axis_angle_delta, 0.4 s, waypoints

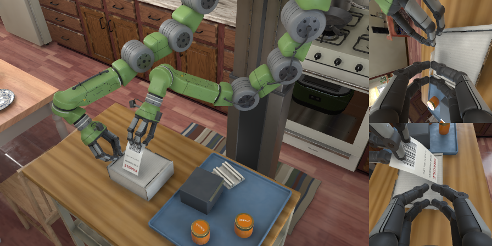R 605 -214 119, -13 65 -75, 99 11 -7, 3, tips 19 -10 147, 18 9 146, -18 9 146, -18 -9 146. L 551 -145 175, 70 3 -71, -71 -3 -70, 0, tips 18 5 145, 18 -6 145, -18 -8 145, -18 3 144. Base. Camera 1089 517 1004, -58 -47 -67, -60 80 -4

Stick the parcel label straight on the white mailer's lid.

right position: 0.1 0.0 0.0; rotation: -0.83 -0.56 0.05 0.6; gripper: 0.2; thumb: 0.0 -0.1 -0.1; index: 0.0 0.0 0.0; middle: 0.0 0.1 0.0; ring: 0.0 0.0 0.0
left position: -0.2 0.4 -2.5; thumb: 0.0 -0.9 -0.4; index: 0.0 1.5 -0.8; middle: 0.0 1.5 -0.7; ring: 0.0 -1.3 -0.7
base: 0.0 -0.1 0.0
